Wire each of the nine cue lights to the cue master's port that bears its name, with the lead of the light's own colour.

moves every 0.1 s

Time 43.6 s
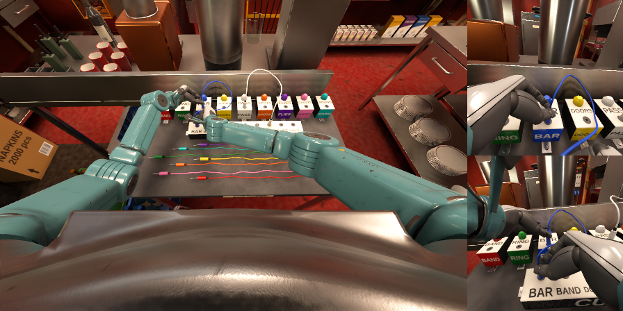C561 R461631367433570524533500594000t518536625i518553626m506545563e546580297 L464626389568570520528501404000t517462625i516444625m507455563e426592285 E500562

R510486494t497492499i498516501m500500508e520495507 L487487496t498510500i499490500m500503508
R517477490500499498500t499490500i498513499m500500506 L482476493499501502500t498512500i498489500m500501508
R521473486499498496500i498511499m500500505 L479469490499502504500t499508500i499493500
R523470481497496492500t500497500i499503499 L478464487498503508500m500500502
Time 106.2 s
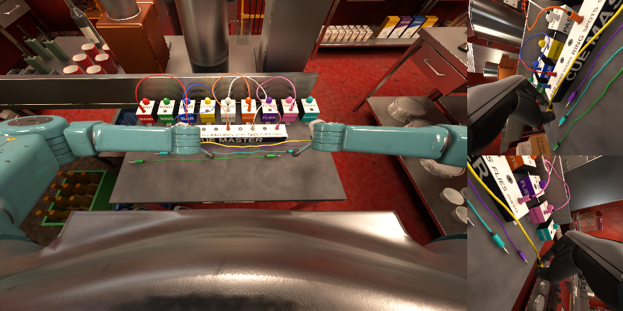C561 R581621335549587497506500600003t515533625i516558626m507544565e619554283 L448622333452588496509500400001t515465624i516442626m507456564e403565296 E500562

R480463525502508514500t500506498i500496499 L485463526502492486500t501493498i501507498
R477466524502508515500 L486466525502492485500t501494498i501505498
R474469523502508515500 L486469524503492485500m500500501
R471472522503507515500 L487473523504493485500m500500502
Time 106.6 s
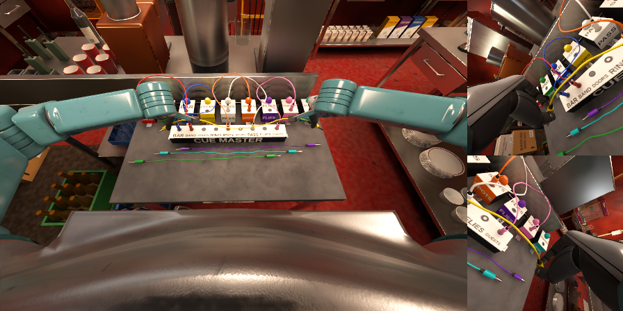C561 R572608344530595495517500599002t515534624i516559626m507544566e616550288 L443608342470595494520500402002t515466624i516441626m507455563e393557293 E500562

R468475521504507516500e487494515 L488475522504493484500
R466478519504507516500i501493498 L489478520505493484500
R464481519505506516500i501494498 L491481518505494485500
R462485518505505516500i501493498 L493485516505495485500
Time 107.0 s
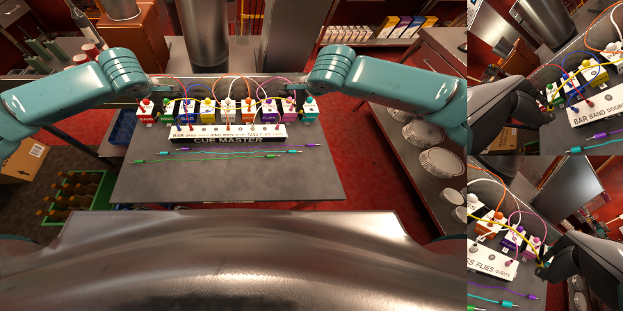C561 R554597355504600499528500596002t515534624i516558626m507544566e610549295 L439597352497600499531500405002t515466624i516441625m507455565e387554288 E500562

R461488518505505515500t501507498i501492498m500500499 L496487514506496485500e488494489
R459490517505505514500t501509497i501491497m500500498 L498490512506496486500
R458493517505504514500t501510497i502490497e477506514 L501493511505497486500
R457497516506503514500t501511497i502489496m500501498e476507513 L504496509505498486500
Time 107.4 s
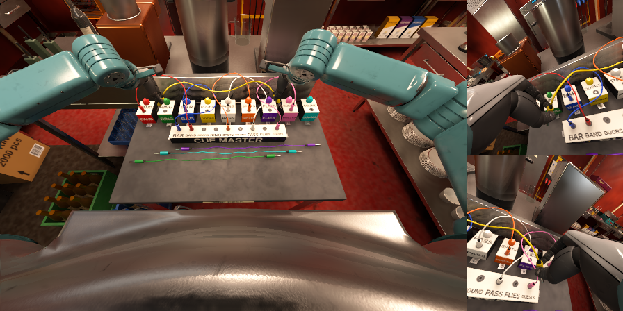C561 R536593362482598506535501594002t515534624i516558626m507544564e600552301 L439593358518598507537500407002t515466624i516441625m507455565e383552284 E500562

R456499516506503513500t501512496e474509512 L507499507505499487500
R454501516505502512500 L510502505505499488500
R453504515505501512500 L512505503505500488500
R452507515505501512500 L514506502505501488500
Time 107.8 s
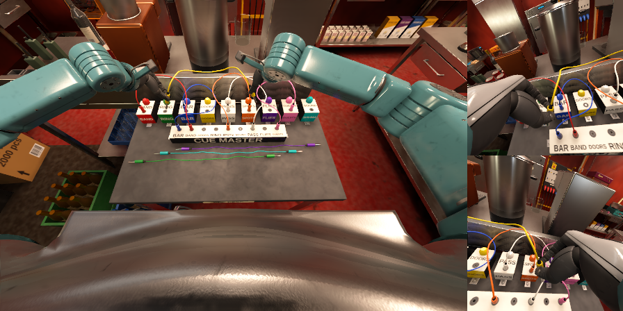C561 R515593370465592514538500593002t515535624i516558626m507545563e588556306 L444593361536592514538500407002t515466624i516441625m507455565e382555281 E500562

R452507515506502512500e466512507 L515507502505501488500
R453508515506502511500 L515509502505501489500
R455510514505501511500 L514511501505501489500
R459514512505501511500 L514515500504501489500
